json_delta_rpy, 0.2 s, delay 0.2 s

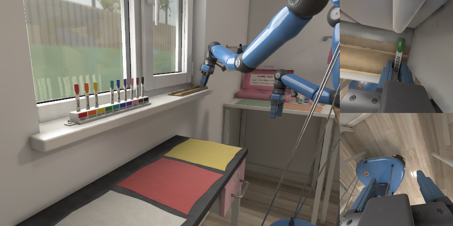R 333 -248 845, 1 5 -100, 6 -100 -5, 87. L 696 -28 1004, 28 8 -96, 30 -96 0, 19. Base. Camera -218 1093 1163, 71 -66 -23, -68 -73 0

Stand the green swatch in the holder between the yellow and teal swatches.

{"left": {"position": {"x": -0.5, "y": 0.4, "z": 0.7}, "grip": 0.14}}
